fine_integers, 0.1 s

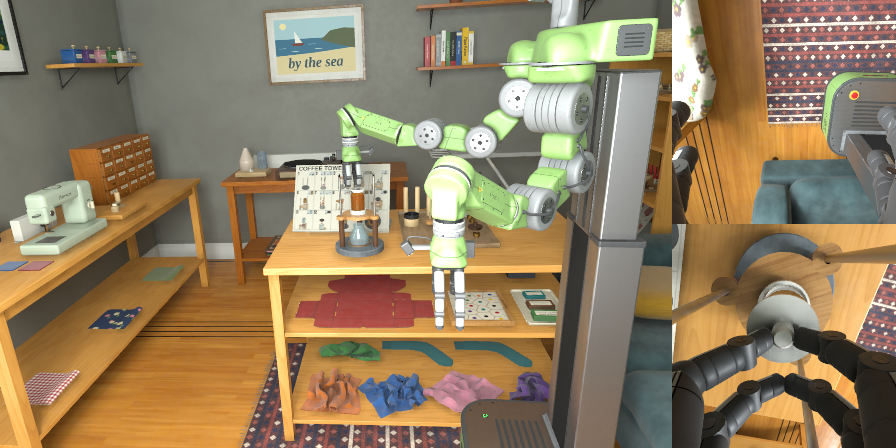R 612 -398 256, 0 0 -100, -30 95 0, 11, tips 19 -13 146, 18 13 146, -18 6 143, -18 -6 144. L 325 476 218, 1 0 -100, 0 -100 0, 126, tips 18 74 147, 18 -74 147, -18 -74 147, -18 74 147. Base. Camera 394 1386 685, 15 -94 -31, -99 -14 -5
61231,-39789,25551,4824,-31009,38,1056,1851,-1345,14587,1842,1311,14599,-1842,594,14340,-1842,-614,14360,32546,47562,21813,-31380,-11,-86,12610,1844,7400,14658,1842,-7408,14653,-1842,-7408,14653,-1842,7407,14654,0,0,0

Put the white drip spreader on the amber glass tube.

61299,-39785,25253,4804,-31012,36,0,1851,-579,14259,1942,173,14160,-1842,117,14082,-1842,-131,14100,32525,47540,21834,-31378,-9,-86,12610,1844,7400,14658,1842,-7408,14653,-1842,-7409,14653,-1842,7407,14654,3,-1,-1
